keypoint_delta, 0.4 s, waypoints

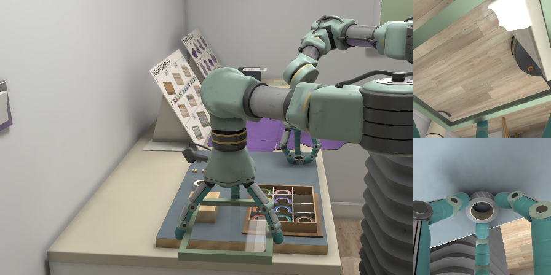R 243 533 1382, 0 100 0, 89 0 45, 36, tips 0 -26 147, 22 13 147, -23 13 146. L 28 443 824, 0 100 0, 14 0 99, 142, tips 0 93 139, 82 -47 138, -82 -47 138. Base. Camera 578, -1 32 95, 100 4 0

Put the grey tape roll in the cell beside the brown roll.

R498483490515500506484500491t500509496i488493494m511493495 L501500500498500500498500500t500498501i493502503m506502503 B500500500
